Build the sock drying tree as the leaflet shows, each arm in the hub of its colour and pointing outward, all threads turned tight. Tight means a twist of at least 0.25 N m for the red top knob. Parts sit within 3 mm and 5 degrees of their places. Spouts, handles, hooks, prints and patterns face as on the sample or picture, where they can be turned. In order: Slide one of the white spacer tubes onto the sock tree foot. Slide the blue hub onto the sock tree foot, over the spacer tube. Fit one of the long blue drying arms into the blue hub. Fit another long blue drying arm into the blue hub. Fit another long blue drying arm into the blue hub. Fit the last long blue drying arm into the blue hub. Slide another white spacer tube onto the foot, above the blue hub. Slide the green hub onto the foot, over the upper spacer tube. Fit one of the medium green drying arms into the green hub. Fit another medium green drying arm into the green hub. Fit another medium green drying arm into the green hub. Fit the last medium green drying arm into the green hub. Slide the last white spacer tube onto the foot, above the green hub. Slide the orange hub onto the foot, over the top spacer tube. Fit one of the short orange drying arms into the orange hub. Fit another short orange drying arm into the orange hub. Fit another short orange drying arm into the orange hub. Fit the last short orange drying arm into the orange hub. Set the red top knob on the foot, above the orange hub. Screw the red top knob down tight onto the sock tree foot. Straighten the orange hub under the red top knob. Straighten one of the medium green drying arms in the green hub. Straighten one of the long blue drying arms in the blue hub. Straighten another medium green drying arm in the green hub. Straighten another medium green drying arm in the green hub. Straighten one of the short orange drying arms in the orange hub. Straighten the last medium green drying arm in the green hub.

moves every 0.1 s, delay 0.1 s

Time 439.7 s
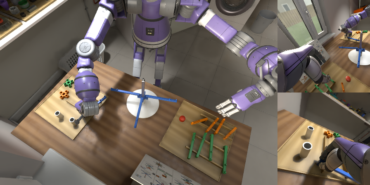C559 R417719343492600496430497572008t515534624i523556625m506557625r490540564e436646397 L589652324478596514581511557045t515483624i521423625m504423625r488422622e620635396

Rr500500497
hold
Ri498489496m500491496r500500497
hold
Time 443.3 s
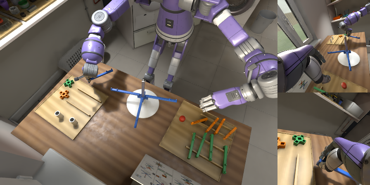C559 R418711401491600498457498590007t515534624i524556626m506557625r490543555e448641447 L574651327483596521595511528045t515483624i521423625m504423625r488422622e626635386

R516497495500492500500t504525490
R528494491500486500500i496486494
R540491487500482500500
R551487484500479500500t504526489
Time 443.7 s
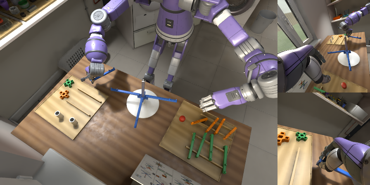C559 R426709398491600497445498583007t515534624i524556625m506557625r490543555e447640449 L574651327483596521595511528045t515483624i521423625m504423625r488422622e626635386

R556484483500480501500e504493492
R559482483500483500500e508492486
R559480484500486500500e513492482
R559480485500489500500e517484476
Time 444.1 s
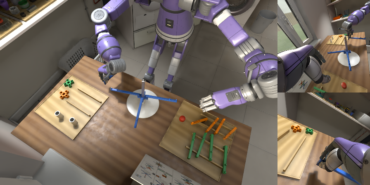C559 R449702392491599494425497566007t515534624i523556626m506557625r490543555e448638446 L574652327483596521595511528045t515483624i521423625m504423625r488422622e626635386

R559479484499490500500e521471471
R560481484500491500500e528464467
R559482483500490500500e533471469
R557486482500489500500e535486473
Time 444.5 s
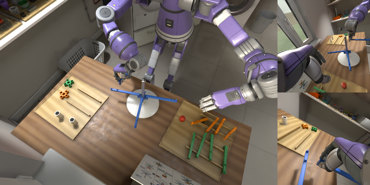C559 R474694386491599492416497554007t515534624i523556626m506557625r490543555e457628435 L574651327483596521595511528045t515483624i521423625m504423625r488422622e626635386

R558490480500487500500e537499476
R555495478500485500500
R550499478500484500500e537509483
R537505480500487499500e529514489
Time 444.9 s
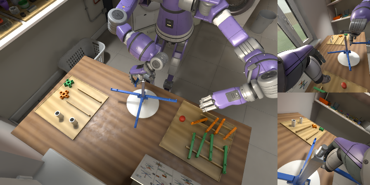C559 R497690379492599490407496537007t515534624i523556626m506557625r490543555e473626426 L574651327483596521595511528045t515483624i521423625m504423625r488422622e626635386

R524508484499491499500e521516494
R511508488499495500500e513514498
R504506493e507510500
R500505497500499500500
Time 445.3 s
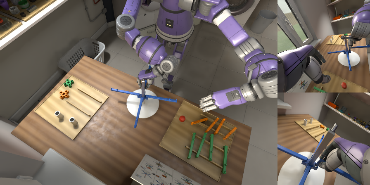C559 R506693373493599489404497526007t515534624i523556626m506557625r490543555e483631423 L574651327483596520595511528045t515483624i521423625m504423625r488422622e626635386

R500502499
Rt503525490
hold
hold
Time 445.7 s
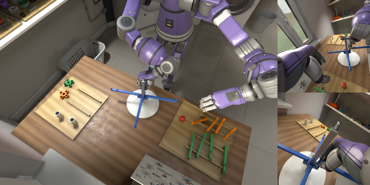C559 R506694373494599489403497525007t515534624i523556626m506557625r490543555e484633423 L574651327483596521595511528045t515483624i521423625m504423625r488422622e626635386

R499501500501501500500
R499502501502502500500
R500503501502502500500
R500504501502502500500
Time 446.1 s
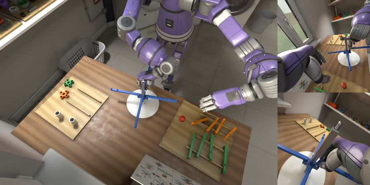C559 R506695373493599491404496527007t515534624i523556626m506557625r490543555e484633423 L574651327483596521595511528045t515483624i521423625m504423625r488422622e626635386

R500506501502502500500
R500506501
R500506500
R500506500
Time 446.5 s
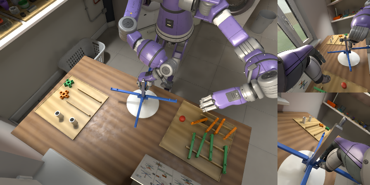C559 R506697373493600493404496529007t515534624i523556626m506557625r490543555e485634423 L574651327483596521595511528045t515483624i521423625m504423625r488422622e626635386

R500507500
R500509500e502509502
R500510499e502511502
R500511499501500499500e503512502
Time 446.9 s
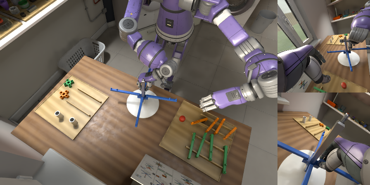C559 R506698373493599493404495529007t514534624i523556625m506557625r490543555e486636423 L574651328483596520595511528045t515483624i521423625m504423625r488422622e626635386

R500512499
R500511499501501499500
R500511499
R500512499502501500500
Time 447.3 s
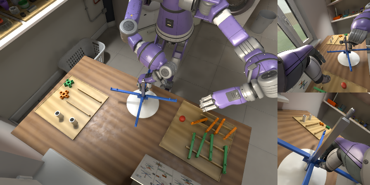C559 R506700373494600494405496530007t514534624i523556625m506557625r490543555e487638424 L574651328483596521595511528045t515483624i521423625m504423625r488422622e626635386

R499512499
R500512499
R499511500501500499500
R499512500
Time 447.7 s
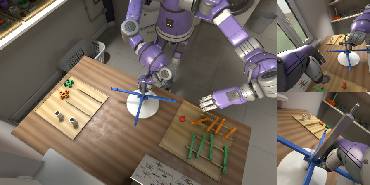C559 R506702373493600495405495530006t514535624i523556625m506557625r490543555e488639423 L574651328483596520595511528045t515483624i521423625m504423625r488422622e626635386

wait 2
R499509499
R499507499501499500500
R499505500501498500500
R499502500501497500500
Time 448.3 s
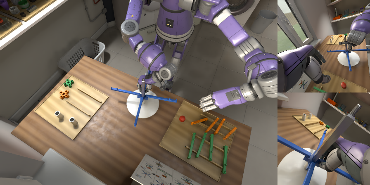C559 R506702373494600495405495530007t514534624i522555625m506556625r490543555e488639423 L574652328483596521595511528045t515483624i521423625m504423625r488422622e626635386

R499500499
R499498499502498499500
R500497500
R500497500
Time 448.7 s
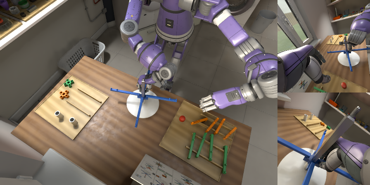C559 R506701373494600497404496527007t514534624i523556625m506557625r490543555e487639423 L574651327483596521595511528045t515483624i521423625m504423625r488422622e626635386

R500497500502500500500
R500497500
R500498500
hold
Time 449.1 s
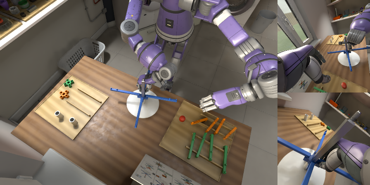C559 R506700372495600499404495526007t515534624i523556625m506557625r490543555e488638423 L574651327483596521595511528045t515483624i521423625m504423625r488422622e626635386

hold
R500502502497500501500
R501505503494501501500t502520493i499489496m499491496
R500505502495501501500t500507498i500496499m500497499
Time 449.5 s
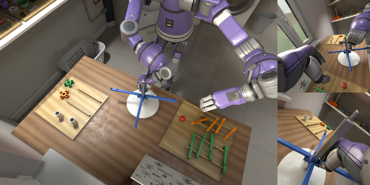C559 R506700373494600496404495527007t515534624i523556625m506557625r490543555e488638423 L574651327483596521595511528045t515483624i521423625m504423625r488422622e626635386

Rt500499500i500501500m500501500
Rt500499500
Rt500499500i499502500m500502500
Rt500498500i499502500m500502500
Rt500495500i500508500m500506500r500499502
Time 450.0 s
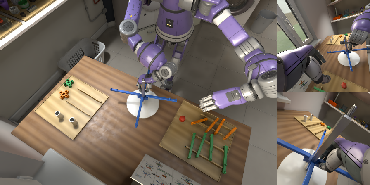C559 R506701373493600493404496528011t514532624i523558626m506558625r490543555e486639424 L574651327483596521595511528045t515483624i521423625m504423625r488422622e626635386

Rt501493500i500508500m500507500r500499505
Rt501496500i501506500r500498507
Rt501499500r500498506
R501499501t500501500r500499505
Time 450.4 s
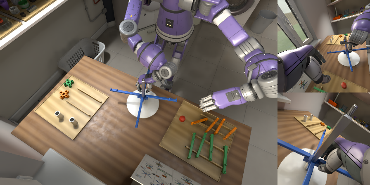C559 R506701373493600493404496528024t515526624i523565626m506565625r490541560e486639424 L574651327483596521595511528045t515483624i521423625m504423625r488422622e626635386

R501497502
R500493503t500501500r500500502
R495487505499498500500
R488483507499497500500r500500501e479485503
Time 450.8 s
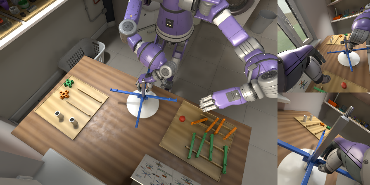C559 R506700374493600493404496528024t515527624i523566626m506566625r490540565e486639424 L574651327483596521595511528045t515483624i521423625m504423625r488422622e626635386

R475482507498495500500e468475506
R462482506496493501500t500498500i500503500m500503500e459473512
R450484503495492501500t500492500i500509500m500508500e454478520
R442486499495492501500t500489500i500511500m500511500e454482525
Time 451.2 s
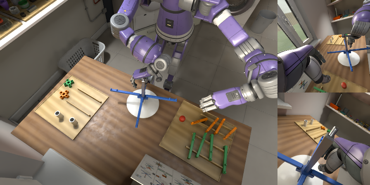C559 R497693376494599489402496521024t515527624i523566626m506567625r490540566e473631426 L574652327483596521595511528045t515483624i521423625m504423625r488422622e626635386

R437487494494493500500m500508500e457484528
R438488491494494500500e463487528
R438486488494496501500e470488526
R440488486494498501500e477491522
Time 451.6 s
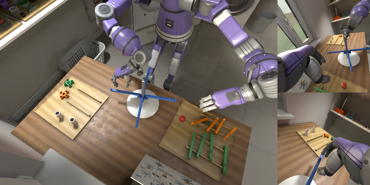C559 R469686372495598479401497510045t515517624i523577626m506577625r490540566e452623439 L574651327483596520595511528045t515483624i521423625m504423625r488422622e626635386

R440486484493499501500e481492520
R441486484493500500500e484494517
R446486485493500500500e488495514
R452487486493500500500e491497511
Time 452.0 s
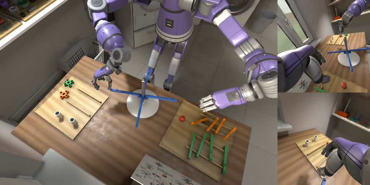C559 R448682365495596471400498509046t515516624i523577626m506577625r490540566e447621444 L574651327483596521595511528045t515483624i521423625m504423625r488422622e626635386

R466488489494500501500e495497507
R478494494496500501500
R490496497
hold
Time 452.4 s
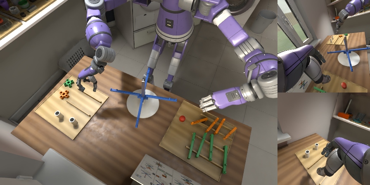C559 R432677360495593464400498509046t515516624i523577626m506577625r490540566e444619447 L574652327483596521595511528045t515483624i521423625m504423625r488422622e626635386

hold
hold
B504502500
B515508500
R500501498 B529515500
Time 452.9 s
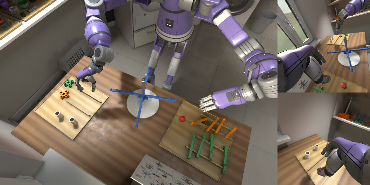C559 R432676360495593463400498509046t515516624i523577626m506577625r490540566e444619447 L574651327483596520595511528045t515483624i521423625m504423625r488422622e626635385

R500503495500500500500 B542522500
B546524500
B543523500
B531517500
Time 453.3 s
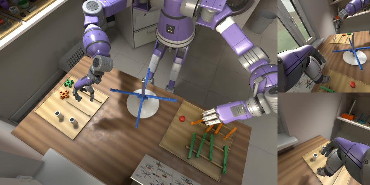C559 R432677339495593463400498509046t515516624i523577626m506577625r490540566e444620426 L574652307483596521595511528045t515483624i521423625m504423625r488422622e627635364

B516509500
hold
hold
hold
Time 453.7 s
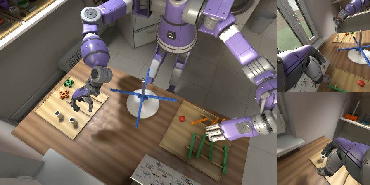C559 R432677332495593463400498509046t515516624i523577626m506577625r490540566e444620421 L574652300483596521595511528045t515483624i521423625m504423625r488422622e627635359

R500500499
hold
hold
hold
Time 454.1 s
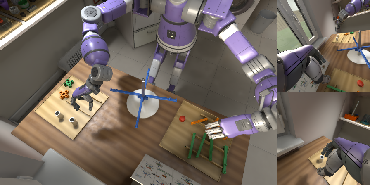C559 R432677333495593463400498509046t515516624i523577626m506577625r490540566e444620421 L574652301483596521595511528045t515483624i521423625m504423625r488422622e627635359

hold
hold
hold
Rt500498500i500503500m500498499
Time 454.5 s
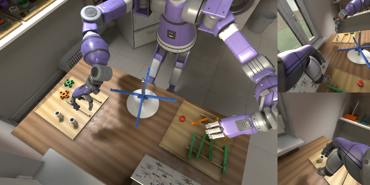C559 R432677333495593463400498509046t515516624i523577626m506577625r490540566e444620421 L574651301483596521595511528045t515483624i521423625m504423625r488422622e627635359

Rt500491501i498511501m499484490
Rt500480501i495521500m499472474
Rt500476499i493522498m500471457
Rt500481498i494517497m502483463
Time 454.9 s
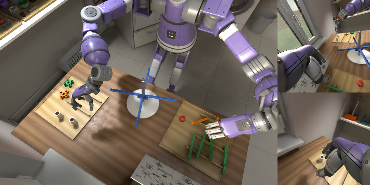C559 R432677333495593463400498509052t515507625i521589627m504560614r490540566e444620421 L574651301483596521595511528045t515483624i521423625m504423625r488422622e627635359

Rm501496479
Rm500498493
Rm500499495
Rt500505501i499498500
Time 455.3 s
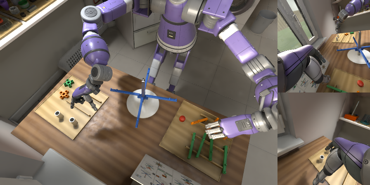C559 R432677333495593463400498509071t515489623i516606624m506544578r490540566e444620421 L574651301483596521595511528045t515483624i521423625m504423625r488422622e627635359

R496504502499499500500t500511501i499493502
R491510505498498500500t500515501i500489501
R482521510497497500500t500512500i500485501
R474530513495496500500t500511500i500488500
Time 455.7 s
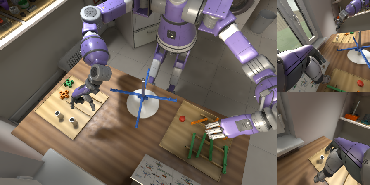C559 R430678334495592462400498508057t515499625i515599625m506543574r490540566e443621423 L574651301483596521595511528045t515483624i521423625m504423625r488422622e627635359

R466540518493495500500t500512500i500489500
R463543520491495500500t500507500i500488500e486520530
R463543520491496500500t500506500i500495500e489519527
R467538518492496499500t500503500i500495500e493518521
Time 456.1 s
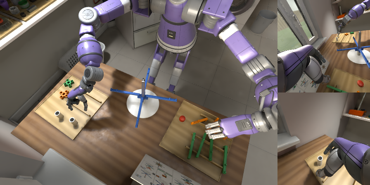C559 R418693340498589454400499502035t515512625i515583625m506543574r490540566e437628433 L574651301483596521595511528045t515483624i521423625m504423625r488422622e627635359

R475531514495497499500i500497500
R483519509496498500500t500499500i500499500
R492510505t501507499i501491499m500500499r500500499
R497504502t500500499i500499500m500501500r500500501
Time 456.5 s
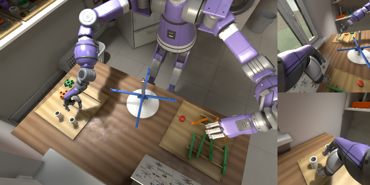C559 R407706345502584446400500497030t515515625i515578625m506543574r490540566e435635440 L574651301483596520595511528045t515483624i521423625m504423625r488422622e627635359

Rt500501500
Rm500500501r500500501
R500500499
R499501493
